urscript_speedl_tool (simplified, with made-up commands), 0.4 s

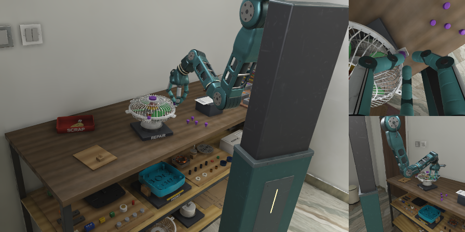R 54 561 1319, -3 100 3, 89 3 -46, 18, tips 0 -14 150, 17 10 153, -16 9 152. Base. Camera 1530, 3 44 90, 100 -7 0

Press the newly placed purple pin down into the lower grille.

speedl(in_tool([0.000, 0.010, -0.045, 0.00, 0.00, 0.00]), a=5)
rq_move(205)
set_thumb([0.000, -0.010, 0.004])
set_index([0.000, 0.000, 0.000])
set_middle([0.000, 0.000, 0.000])
set_base([0.000, 0.000, 0.000])
